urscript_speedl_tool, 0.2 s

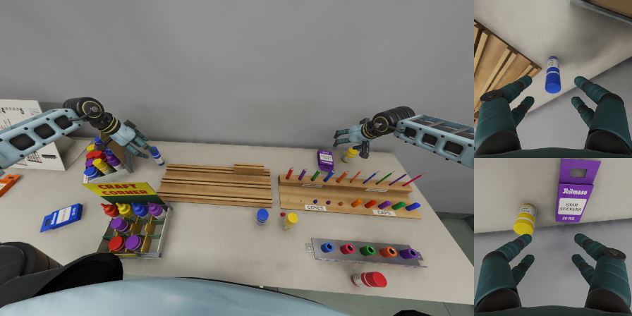R 458 478 466, 8 88 47, -98 -1 18, 62, tips 19 -39 131, 19 39 131, -19 39 131, -19 -39 131. L -369 470 430, 26 94 22, -64 0 77, 62, tips 18 39 131, 19 -39 131, -19 -39 131, -19 38 131. Base. Camera 597, 0 78 62, 100 0 0

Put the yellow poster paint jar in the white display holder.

speedl(in_tool([-0.023, -0.127, 0.050, 0.06, -0.03, 0.12]), a=5) # right
rq_move(114) # right
set_thumb([0.000, 0.000, 0.000]) # right
set_index([0.000, 0.000, 0.000]) # right
set_middle([0.000, 0.000, 0.000]) # right
set_ring([0.000, 0.000, 0.000]) # right
speedl(in_tool([0.000, 0.000, 0.000, 0.00, 0.00, 0.00]), a=5) # left
rq_move(115) # left
set_thumb([0.000, 0.000, 0.000]) # left
set_index([0.000, 0.000, 0.000]) # left
set_middle([0.000, 0.000, 0.000]) # left
set_ring([0.000, 0.000, 0.000]) # left
set_base([0.000, 0.000, 0.00])
